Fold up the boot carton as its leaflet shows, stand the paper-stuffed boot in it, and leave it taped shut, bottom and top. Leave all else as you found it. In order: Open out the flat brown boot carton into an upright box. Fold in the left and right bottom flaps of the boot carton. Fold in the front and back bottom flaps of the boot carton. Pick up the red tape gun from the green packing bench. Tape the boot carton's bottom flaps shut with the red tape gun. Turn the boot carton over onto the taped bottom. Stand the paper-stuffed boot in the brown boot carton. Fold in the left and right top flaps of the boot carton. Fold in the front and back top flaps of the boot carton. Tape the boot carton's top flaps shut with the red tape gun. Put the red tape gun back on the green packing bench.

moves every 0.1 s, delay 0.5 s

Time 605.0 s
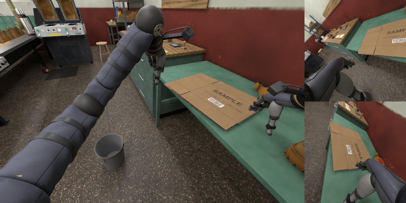C538 R594577325500600500520500598096t515488623i521606624m504606625r487607622l472604602e617589257 L504555367500600500480500402096t515512623i521394624m504394625r487393622l472396602e445563325 E511538

hold
R500499500 L500499500
R500495500e500496500 L500495500e500496500
R500490500e500491500 L500491500e500491500
R500486499e500486499 L500486499e500486500
R500483499e500482499 L500483499e500483500
R500479500e500479500 L500478500e500479500
R500475500e500476502 L500475500e501476500
R499473500e500475503 L500473500e501474500
R499474500e500476502 L500474500e501476500
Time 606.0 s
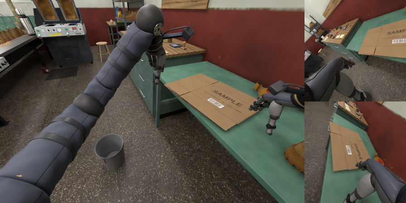C538 R594577325500600500520500598096t515488623i521606624m504606625r487607622l472604602e617589257 L504554367500600500480500402096t515512623i521394624m504394625r487393622l472396602e445562325 E511538

R500478500e500478500 L500477500e500478500
R500479500e500479499 L500479500e499479500
R500477500e500478500 L499478500e499478500
R500476500e500477501 L499477500e500477500
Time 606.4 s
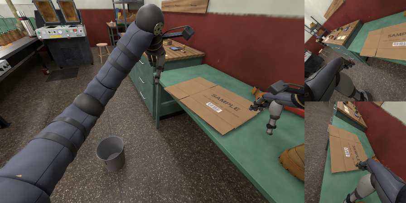C538 R594577325500600500520500598096t515488623i521606624m504606625r487607622l472604602e617589257 L504554367500600500480500402096t515512623i521394624m504394625r487393622l472396602e445562325 E511538

R500479500e500479500 L500478499e500479500
R500481500e500480499 L500480499e500480500
R500480500e500479499 L500479500e500479500
R500477499e500478500 L500478500e500478500
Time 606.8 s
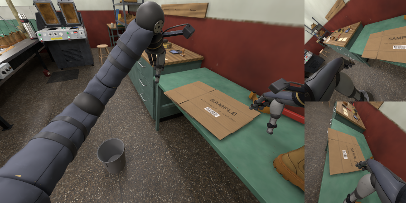C538 R594576325500600500520500598096t515488623i521606624m504606625r487607622l472604602e617588258 L504553367500600500480500402096t515512623i521394624m504394625r487393622l472396602e445561325 E511538

R500478499e500479500 L500479500e500479500
R499479500e500479500 L500479500e500479500
R500478500e500478500 L500478500e500478500
R500477500e500478500 L500477500e500477500
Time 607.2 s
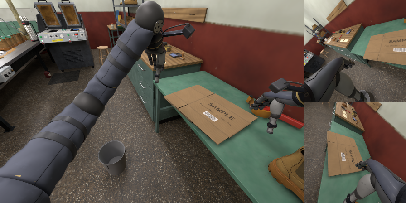C538 R594576325500600500520500598096t515488623i521606624m504606625r487607622l472604602e617588258 L504553367500600500480500402096t515512623i521394624m504394625r487393622l472396602e445561325 E511538

R500478500e500478500 L500478499e500478500
R500479500e500479500 L500479500e500479500
R500480500e500479500 L499480500e500480500
R500480500e500480499 L499480500e500480500
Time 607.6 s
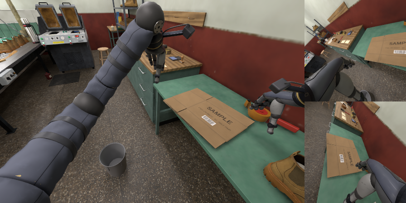C538 R594576325500600500520500598096t515488623i521606624m504606625r487607622l472604602e617588258 L504553367500600500480500402096t515512623i521394624m504394625r487393622l472396602e445561325 E511538

R500479500e500479500 L500478500e500479500
R499479499e500479500 L500479500e500479500
R499479499e500479500 L500479499e500479500
R500479500e500479500 L500479500e500479500
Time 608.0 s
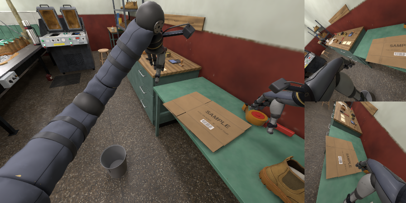C538 R594576325500600500520500598096t515488623i521606624m504606625r487607622l472604602e617588258 L504553367500600500480500402096t515512623i521394624m504394625r487393622l472396602e445561325 E511538

R500480500e500480499 L500480500e499480500
R500484500e500482497 L500484500e498483500
R500489500e500487496 L500489500e498488500
R500494500e500493498 L500494500
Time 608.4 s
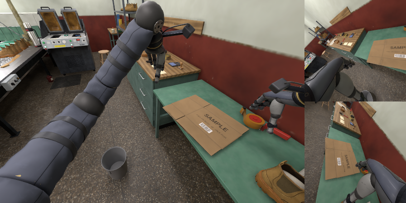C538 R594576325500600500520500598096t515488623i521606624m504606625r487607622l472604602e617588258 L504553367500600500480500402096t515512623i521394624m504394625r487393622l472396602e445561325 E511538

hold
hold
hold
hold
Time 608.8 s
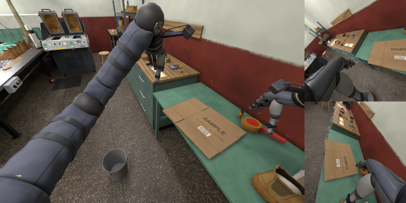C538 R594577325500600500520500598096t515488623i521606624m504606625r487607622l472604602e617589257 L504554367500600500480500402096t515512623i521394624m504394625r487393622l472396602e445562325 E511538

hold
E496505
E482523
E465546
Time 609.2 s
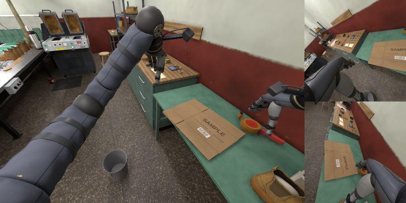C538 R594578325500600500520500598096t515488623i521606624m504606625r487607622l472604602e617590257 L504555367500600500480500402096t515512623i521394624m504394625r487393622l472396602e445563325 E511538

E455559
E462550
hold
hold
hold
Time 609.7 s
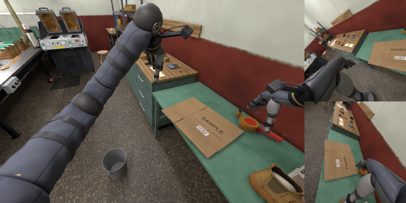C539 R592577327500600500518500598096t515488623i521606624m504606625r487607622l472604602e616589260 L501554367500600500482500402096t515512623i521394624m504394625r487393622l472396602e443562324 E510539

hold
hold
hold
hold
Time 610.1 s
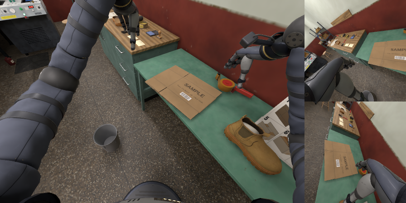C551 R574572344500600500502500600096t515488623i521606624m504606625r487607622l472604602e609584281 L479550369500600500498500400096t515512623i521394624m504394625r487393622l472396602e428558317 E501551

B503500501
B509500504
B519500507
B529500511
B538501515
B546501519
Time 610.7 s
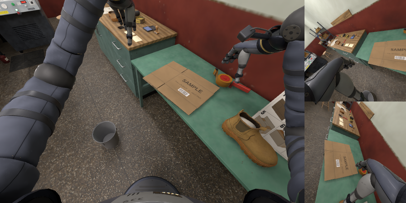C552 R573572345500600500501500600096t515488623i521606624m504606625r487607622l472604602e609584283 L477549369500600500499500400096t515512623i521394624m504394625r487393622l472396602e427557317 E500552

B553501520
B558501521
L499500501 B562501524
R499500501 B566501525
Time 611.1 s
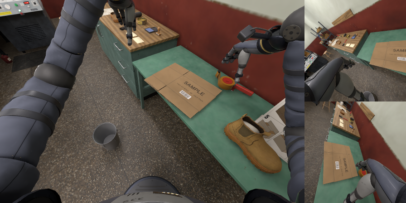C552 R573572346500600501501499600096t515488623i521606624m504606625r487607622l472604602e609584284 L477549369500600500499500400096t515512623i521394624m504394625r487393622l472396602e427557318 E500552

B568502526
B567502527
B566502525
B563501523
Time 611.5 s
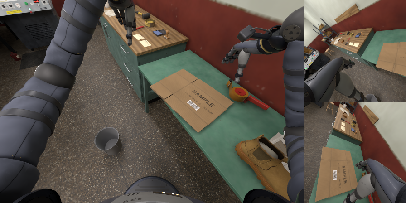C552 R573572346500600500501500600096t515488623i521606624m504606625r487607622l472604602e609584283 L477549369500600500499500400096t515512623i521394624m504394625r487393622l472396602e427557317 E500552

B559501521
B553501520
B547501519
R500499498 L500499498 B539501515
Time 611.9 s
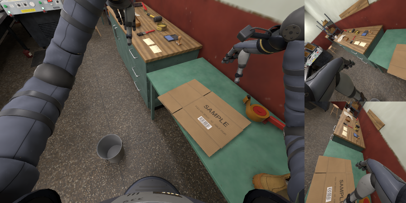C552 R573572345500600500501500600096t515488623i521606624m504606625r487607622l472604602e609584283 L477549369500600500499500400096t515512623i521394624m504394625r487393622l472396602e427557316 E500552

L500499497 B530501511
B521500507
B511500503
B504500498
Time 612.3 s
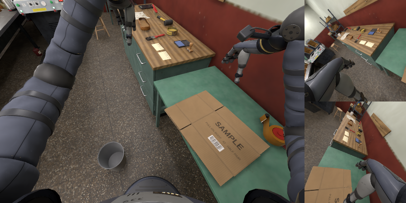C552 R573572345500600500501500600096t515488623i521606624m504606625r487607622l472604602e608584283 L477549369500600500499500400096t515512623i521394624m504394625r487393622l472396602e427557316 E500552

B502500490
B503500478
R501500500 L501500501 B505500465
B507500454
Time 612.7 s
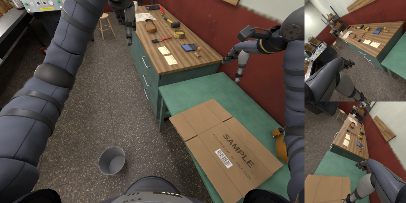C552 R573572345500600500501500600096t515488623i521606624m504606625r487607622l472604602e609584282 L477550369500600500499500400096t515512623i521394624m504394625r487393622l472396602e427557316 E500552

R503501500 L503500501 B509500444
B510500436
L502499499 B512499429
B512499425
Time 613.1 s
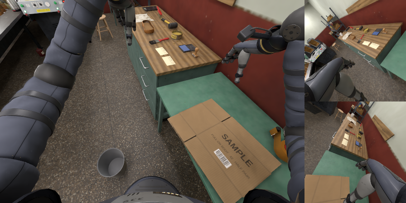C552 R573572346500600500501500600096t515488623i521606624m504606625r487607622l472604602e609584284 L477549369500600500499500400096t515512623i521394624m504394625r487393622l472396602e427557317 E500552

R501500500 B513499422
B513499421
B513499421
B512499424
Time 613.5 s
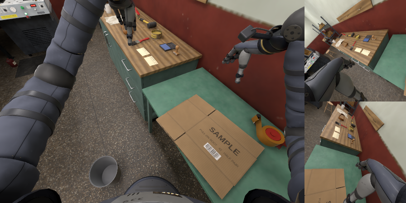C552 R573572345500600500501500600096t515488623i521606624m504606625r487607622l472604602e609584282 L477549369500600500499500400096t515512623i521394624m504394625r487393622l472396602e427557316 E500552

B511499429
B510499436
L499500499 B509500444
B508500454
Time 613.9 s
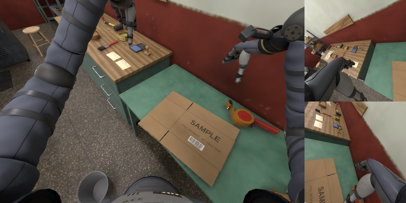C552 R573572345500600500501500600096t515488623i521606624m504606625r487607622l472604602e609584282 L478549369500600500499500400096t515512623i521394624m504394625r487393622l472396602e427557317 E500552

R498500500 L498500499 B506500465
B504500476
R498499500 L498500499 B502500488
R497499500 L497500499
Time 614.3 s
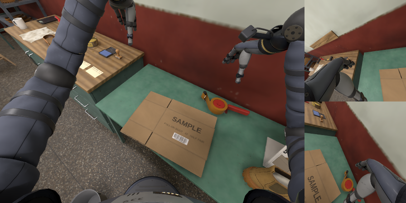C552 R573572345500600500501500600096t515488623i521606624m504606625r487607622l472604602e609584282 L478549369500600500499500400096t515512623i521394624m504394625r487393622l472396602e427557317 E500552

R498499500
hold
hold
hold
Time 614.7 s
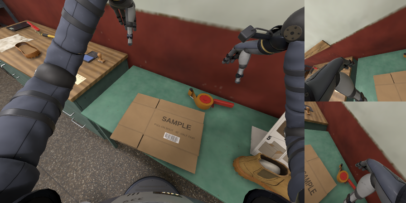C552 R573572345500600500501500600096t515488623i521606624m504606625r487607622l472604602e609584282 L477549369500600500499500400096t515512623i521394624m504394625r487393622l472396602e427557316 E500552

hold
hold
Lt507503499i500495498m500495499r500496499l499498499
Lt514514494i501492496m500491498r499492497l498496497
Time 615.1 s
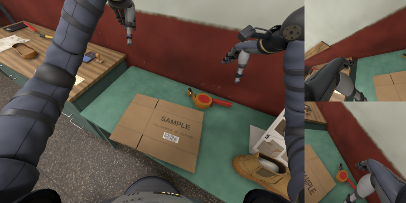C552 R573572345500600500501500600096t515488623i521606624m504606625r487607622l472604602e609584283 L477549369500600500499500400096t515512623i521394624m504394625r487393622l472396602e427557317 E500552

Lt512519491i501492497
Lt509516491m500494499l499497498
Lt511509493
Lt512504496r500499500
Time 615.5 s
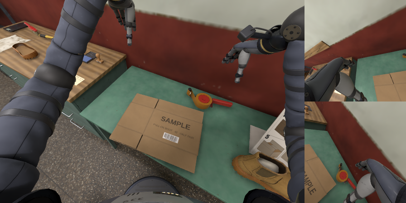C552 R573572345500600500501500600096t515488623i521606624m504606625r487607622l472604602e609584283 L477549369500600500499500400096t515512623i521394624m504394625r487393622l472396602e427557317 E500552

Lt509501498
Lt509501497
Lt512502495
Lt512501496
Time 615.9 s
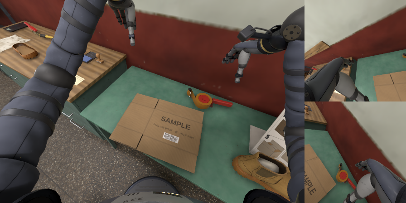C552 R573572345500600500501500600096t515488623i521606624m504606625r487607622l472604602e609584283 L477549369500600500499500400096t529529615i522387621m504385623r487386619l471394601e427557317 E500552

Lt509500497
Lt510500496
Rt514493497i501508496m500509498r499509497l498505497 Lt511501494
Rt514483493 Lt512500494
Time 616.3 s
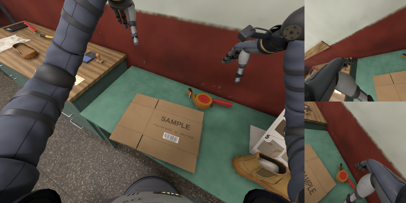C552 R573572345500600500501500600096t515488623i521606624m504606625r487607622l472604602e609584283 L477549369500600500499500400096t542532612i522386620m504383623r487384619l470392600e427557317 E500552

Rt511481491m500508499 Lt512499493
Rt508486492i500506498 Lt512499493
Rt511492493 Lt510499493
Rt513493493 Lt508499494
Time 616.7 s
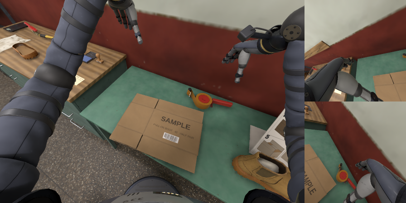C552 R573572345500600500501500600096t515488623i521606624m504606625r487607622l472604602e609584283 L477549369500600500499500400096t556531608i522386620m504383623r487385619l470392600e427557317 E500552

Rt512497495 Lt509499493
Rt507499498 Lt506499496
Rt507500498 Lt506499495
Rt508500497 Lt509497492
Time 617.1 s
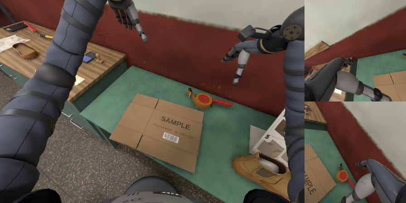C552 R573572345500600500501500600096t531475617i522611622m504616624r487615619l470609599e609584283 L477549369500600500499500400096t572529600i522386620m504383623r487385619l470392600e427557317 E500552

Rt511500496 Lt510497491
hold
Rt508500497 Lt506498495
R500502499500502501500t512501495 L499503500499499499500t507497492
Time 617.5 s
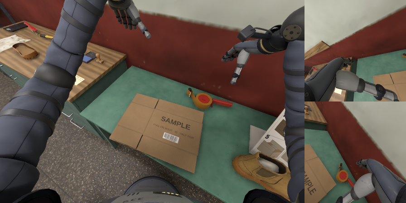C552 R573572345500600500501500600096t545468610i522614620m504616624r487615619l470609599e609584283 L477549369500600500499500400096t584527592i522386620m504383623r487385619l470392600e427557317 E500552

R498515494498510506500t513501493e508504488 L493520498495494495500t508498490e485508496
R497529488496519511500t514500491e515507476 L487538497491489490500t507499490e470515492
R495536485495523514500t512499491e518507469 L483547496490487487500t505499492e463517488
R495537485496523515500t510501493e517505468 L483548496489487486500t506498489e462516485
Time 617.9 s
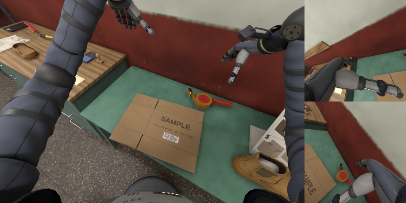C552 R573572345500600500501500600096t557468607i522614620m504616624r487615619l470609599e609584283 L477549369500600500499500400096t594524583i522386620m504383623r487385619l470392600e427557317 E500552

R495537484496524514500t511501491e517502468 L483548496489487487500t507498487e463514484
R496537484495524514500t512501489e517498469 L483548496489486487500t506497490e465513482
R496537485495524515500t511502489e513499470 L484547495489486487500t504497491e471519482
R496538484495524515500t511502489 L483548495488486487500t505498487
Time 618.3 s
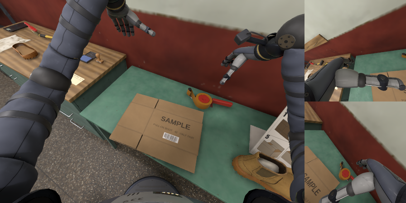C552 R572578343491600498515503599096t572471601i522614620m504616624r487616619l470609599e612585278 L474557368507600493507493401096t604517575i522386620m504383623r487385619l470392600e421560315 E500552

R496538484495524514500t509502490 L483548496489487487500t504498487
R495537484496523514500t506501492 L483549496489487487500t504497490
R495537484496524514500t507500488 L484549495489486487500t503496488
R495537483495524514500t507501488 L484549494489486487500t503497489
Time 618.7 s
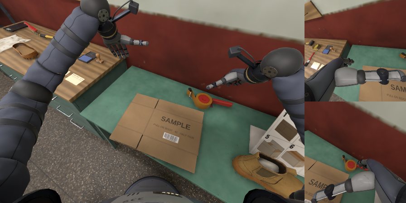C552 R569594336470595499546516587096t587475591i522614620m504616624r487616619l470609599e619587264 L468578366529594482524474406096t612511563i522386620m504383623r487385619l470392600e405567308 E500552

R495538483495524515500t506502492 L484549494489487487500t502498489
R495538483495523515500t505503493 L483549495489487487500t502498491
R494538483495523514500t505503491 L484549494489486487500t501498491
R494538483495524513500t505502488 L484549494489486487500
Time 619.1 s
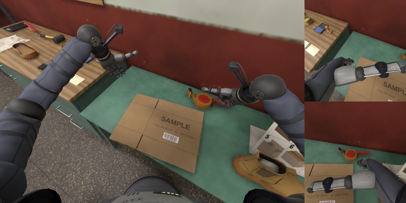C552 R567610330450587507568534565096t600481580i522614620m504616624r487616619l470609599e620592252 L462599364551582474534453418096t618506550i522386620m504383623r487385619l470391599e397580299 E500552

R494538482495524513500t505503490 L484550494489486487500
R494535483496522513500t504503493 L485546494490487489500
R497522490498514508500t503503493e486509479 L491529496494492493500
R499508496t504504488
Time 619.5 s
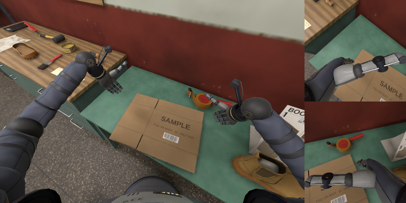C552 R564626323437575521576554536096t608486569i522614620m504616624r487616619l470609599e615602239 L456619362571566474538434435096t621500538i522386620m504383623r487385619l470391599e393591289 E500552

Rt504503488
L501500500
R500502500t502503492 L500502499
R498513499500500500500t502502488 L502513498
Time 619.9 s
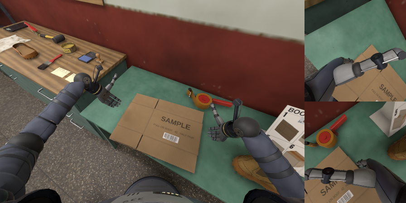C552 R561641317433564539571570506096t614490557i522614620m504616624r487616619l470609599e606611224 L450639359586547480535418455096t622499531i522386620m504383623r487385619l470391599e392600280 E500552

R497525499t502502488 L504525498
R498531499t501502492 L506530498
R498529499500501500500 L507528498
R494520500 L508521496
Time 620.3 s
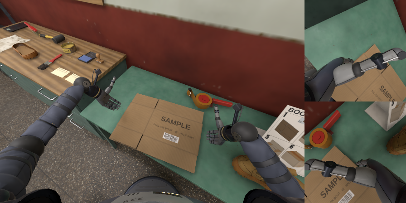C552 R561643316434562542569572503096t620497546i522614620m504616624r487616619l470609599e604611222 L449642359588545482534416457096t622499531i522386620m504383623r487385619l470391599e392601279 E500552

R490511502 L511512495
R487506504 L513507494r499498499
R485505506m500501500r497503499 L514507495499501500500r497495498
R486498506r494504499e496505508 L513507496r496491496
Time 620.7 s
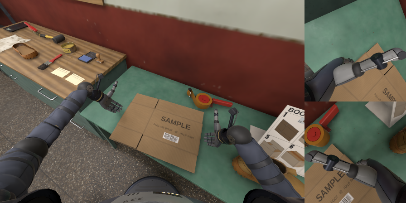C552 R560652316434562542569572503096t622502534i522614620m504616624r487616619l470609599e602613220 L451650359588545482534416457096t622499531i522386620m504383623r487385619l470391599e395604278 E500552

R486492506i500498501r492504499 L513508495m499500501r494490496
R487487507i500494503m499493503r494501500 L513510495m499501502r494490496
R486484507i500495503m500486505r498495502 L513511494m500504504r494491496
R482484508i500501500r502491504 L515513493m501505504
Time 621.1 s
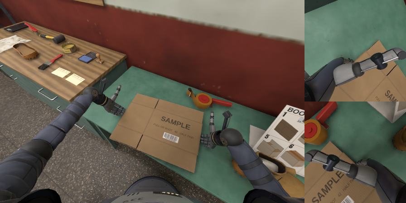C552 R557657317435563542570571502096t622501532i522614620m504616624r489614619l470609599e598616221 L455656358587546482535417456096t622499531i522386620m504384623r488388620l470391599e397606278 E500552

R479486509m502483507r503490505 L516515492m503507504r495491496
R481491509i500504498 Lm504509504r497492497
Lm505510504r498493497
Lm506512504r498494497
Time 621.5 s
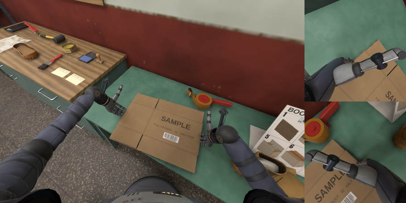C552 R554654318436564542571570501096t622501532i522613621m502628619r482623616l470609599e597617225 L456655357586549483538419456096t622499531i522386620m503381623r486386619l470391599e397606278 E500552

Lm505513504
R488498506 Lm504514504
R491487505503498508500 L512512495m502513504r495494498
R493476504503499510500 L509510496m501513504r493495499
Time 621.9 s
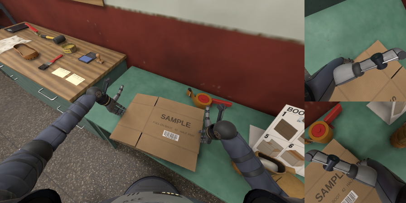C552 R551649320438566542573568500096t622501532i522612622m502633616r483628612l470609599e595619230 L457655358584552485541421455096t622499531i522386620m503380623r486384618l470391599e397607279 E500552

R490470505504499511500 L508510497m499512504r492496499
R484468507504499511500e500500508 L507509497496502491500m497511504r491495498
R478468509504499510500 L507508496496502491500m496510504r492492497
R475470511504499510500 L507508495496502491500m496509504r493490496
